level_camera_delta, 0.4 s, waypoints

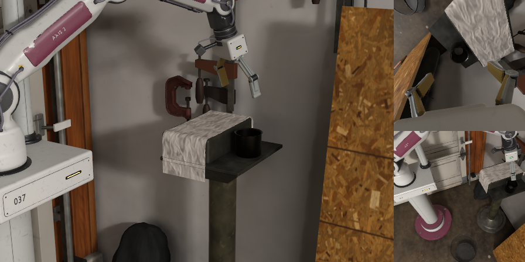R 126 465 1869, 25 95 18, -54 -2 84, 144. Camera 1416, 0 30 95, 100 0 0

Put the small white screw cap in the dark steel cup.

done
